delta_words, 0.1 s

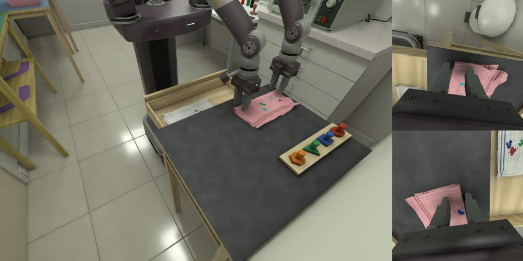R 182 449 545, 4 100 -5, -53 6 85, 34. L 353 450 655, 2 100 -5, 53 -5 -85, 34. Base. Camera 1256, 1 74 67, 100 -2 0

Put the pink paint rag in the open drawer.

R left 2 near 1 B500500500
